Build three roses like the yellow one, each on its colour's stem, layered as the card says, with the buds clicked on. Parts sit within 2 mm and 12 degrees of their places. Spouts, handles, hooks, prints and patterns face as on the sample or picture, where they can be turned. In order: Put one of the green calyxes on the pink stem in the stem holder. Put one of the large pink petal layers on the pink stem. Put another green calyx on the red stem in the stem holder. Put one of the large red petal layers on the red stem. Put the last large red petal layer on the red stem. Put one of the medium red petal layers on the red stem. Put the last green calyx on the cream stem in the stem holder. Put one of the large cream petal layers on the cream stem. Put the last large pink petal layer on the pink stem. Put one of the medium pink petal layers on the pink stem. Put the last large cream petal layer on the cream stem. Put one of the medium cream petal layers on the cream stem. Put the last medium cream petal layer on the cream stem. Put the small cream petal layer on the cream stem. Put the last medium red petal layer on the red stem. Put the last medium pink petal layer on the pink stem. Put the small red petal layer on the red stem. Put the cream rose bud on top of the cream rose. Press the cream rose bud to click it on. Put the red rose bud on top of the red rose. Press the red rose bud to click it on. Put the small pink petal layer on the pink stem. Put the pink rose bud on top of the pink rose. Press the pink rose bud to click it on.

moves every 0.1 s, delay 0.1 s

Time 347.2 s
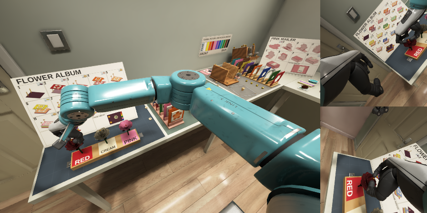C540 R423591308496600503403495525006t518530607i519560608m506543566e520543319 L384564274500600500526500403024t516481606i517426608m506457574e376533180 E472540

Rm500500506
Rm500500504
R500497500t500501500i500500499
R500493500m500501502
R498490500
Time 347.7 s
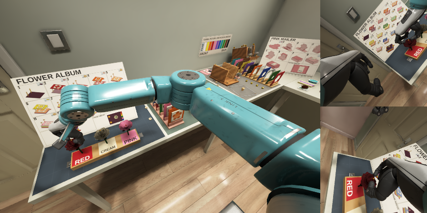C540 R423590308496600503403495525009t518529606i518564608m506543573e520543319 L384564274500600500526500403024t516481606i517426608m506457574e376533180 E472540

R496490501499500499500
R492493502499500498500
R488496502498500497500
R488500501498500498500
R491502501499500499500
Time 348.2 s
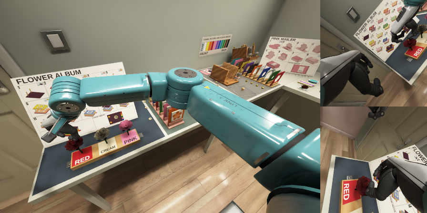C540 R420586309499600501403498525010t518530606i518564607m506544574e516541317 L384564274500600500526500403024t516481606i517426608m506457574e376533180 E472540

R496505501499500499500
R498506500
R500507500
R500508500
R500510500
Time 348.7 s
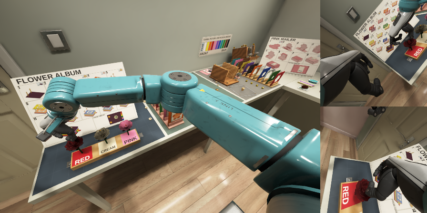C540 R418588309500600500403500525009t518530606i518564607m506544574e513542315 L384564274500600500526500403024t516481606i517426608m506457574e376533181 E472540

R500513500
R500515501t500499502
R500517501
R500517501
Rt501497504
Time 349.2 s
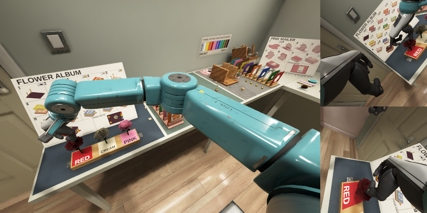C540 R417589309500600500403500525007t517532603i518564607m506544574e513543316 L384564274500600500526500403024t516481606i517426608m506457574e376533181 E472540

R499511502t501496505
R499504502t501496506e501497501
R499495501t501496506
R500487501t501496506
R500481500
